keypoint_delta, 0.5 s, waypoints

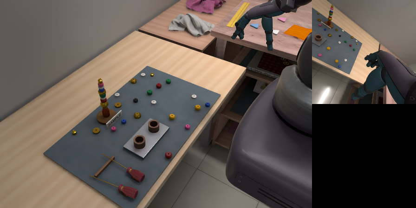R 296 447 761, 0 100 0, -79 0 61, 93, tips 15 -12 123, 19 106 124, 4 86 123, -13 92 123, -28 99 105. Base. Camera 1512, 0 68 73, 100 1 0

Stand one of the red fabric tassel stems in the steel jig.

R500500500483500513516500487i496500500m502458452r503448445l506441456
